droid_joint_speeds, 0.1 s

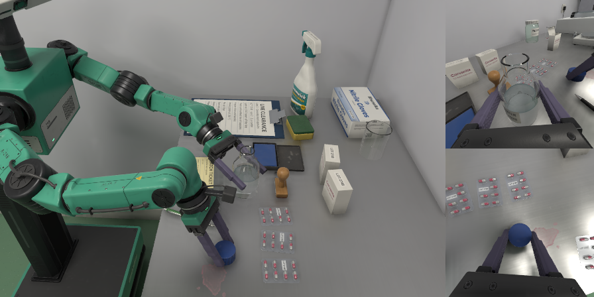R joints 83 50 -62 49 -116 79 15, 629 -399 17, 40 -15 -90, -34 -94 0, 45. L joints 70 -16 -38 28 -128 27 -23, 689 -208 62, 71 -61 -34, -66 -75 0, 69. Torso joints 658. Camera 646 -865 676, -4 78 -62, 100 5 0

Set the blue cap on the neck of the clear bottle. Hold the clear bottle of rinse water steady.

[0.00, 0.00, 0.00, 0.01, 0.00, 0.00, 0.00, 0.56, -0.01, 0.02, -0.02, 0.05, -0.02, 0.02, 0.04, 0.27, 0.000]
